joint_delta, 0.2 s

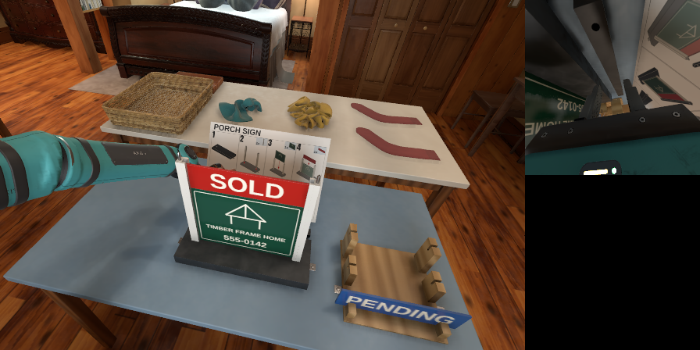R joints 11 10 114 -50 57 107, 682 -270 73, 1 -66 -75, 100 1 0, 39. Camera 121 -453 728, 75 11 -65, 18 -98 5

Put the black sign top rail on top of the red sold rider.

R499517516484480530500
